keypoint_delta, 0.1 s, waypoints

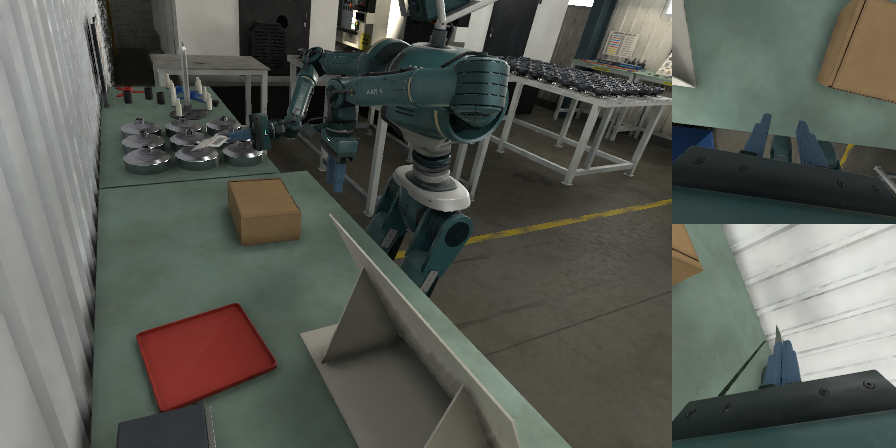R -288 438 1274, -84 8 -53, -12 -99 5, 0. L 32 403 911, -1 100 0, -35 -1 94, 36. Base. Camera 1454, 4 49 87, 100 -9 0

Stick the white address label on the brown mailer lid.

R536502480531502461530502460 L434510507500500499500500499 B500500500
